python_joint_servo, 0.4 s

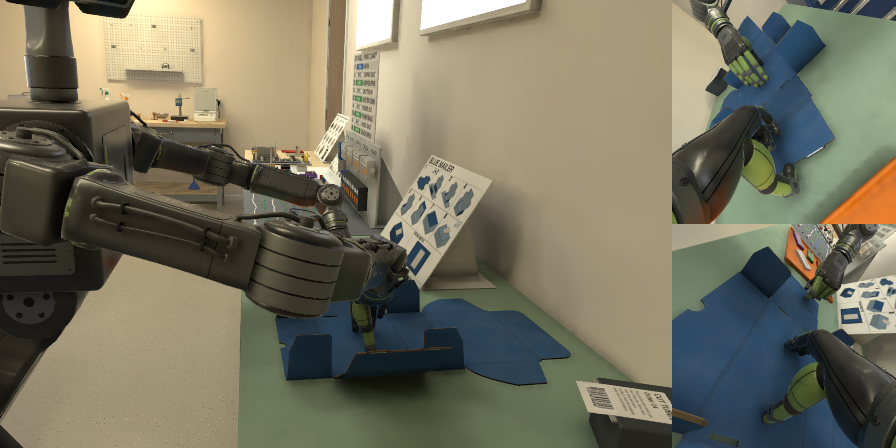R joints 78 23 -98 81 101 -41 -41, 503 15 14, 10 1 -99, 4 100 1, 96, tips 13 -11 123, 21 106 124, 4 106 124, -12 107 122, -29 105 102. L joints 63 54 -77 70 121 -64 -91, 507 289 2, 11 -8 -99, 0 100 -8, 30, tips 16 -15 107, 16 -77 107, 6 -43 74, -10 -40 66, -21 -39 60. Torso joints 452. Base. Camera 273 -841 473, 19 95 -26, 98 -18 4
right.servo_j([1.357, 0.408, -1.710, 1.407, 1.756, -0.715, -0.723])
right.gripper.move(0.096)
right.move_thumb(0.013, -0.011, 0.123)
right.move_index(0.021, 0.106, 0.124)
right.move_middle(0.004, 0.106, 0.124)
right.move_ring(-0.012, 0.107, 0.122)
right.move_little(-0.029, 0.105, 0.102)
left.servo_j([1.101, 0.944, -1.344, 1.226, 2.114, -1.121, -1.588])
left.gripper.move(0.030)
left.move_thumb(0.016, -0.015, 0.107)
left.move_index(0.016, -0.077, 0.107)
left.move_middle(0.006, -0.043, 0.074)
left.move_ring(-0.010, -0.040, 0.066)
left.move_little(-0.021, -0.039, 0.060)
torso.move(0.452)
base.move(0.000, 0.000, 0.000)

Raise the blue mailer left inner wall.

right.servo_j([1.343, 0.398, -1.726, 1.385, 1.753, -0.725, -0.729])
right.move_thumb(0.015, -0.012, 0.123)
right.move_middle(0.004, 0.106, 0.125)
left.servo_j([1.107, 0.943, -1.343, 1.238, 2.114, -1.123, -1.576])
left.gripper.move(0.026)
left.move_thumb(0.016, -0.019, 0.106)
left.move_index(0.016, -0.078, 0.108)
